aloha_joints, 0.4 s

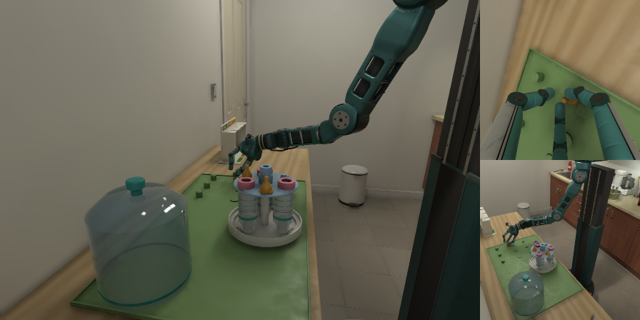R joints 41 18 57 87 -30 85, 560 -286 52, 58 -10 -81, -80 14 -59, 20, tips 0 -18 152, 15 9 152, -16 9 152. Torso joints 836. Base. Camera 383 749 421, 14 -94 -30, -99 -15 -1
[0.715, 0.318, 0.999, 1.515, -0.522, 1.491, 0.13, 0.000, -0.018, 0.152, 0.015, 0.009, 0.152, -0.016, 0.009, 0.152, 0.836, 0.000, 0.000, 0.000]

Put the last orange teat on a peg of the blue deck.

[0.716, 0.324, 0.977, 1.543, -0.523, 1.459, 0.05, 0.000, -0.012, 0.152, 0.009, 0.006, 0.152, -0.010, 0.005, 0.152, 0.836, 0.000, 0.000, 0.000]
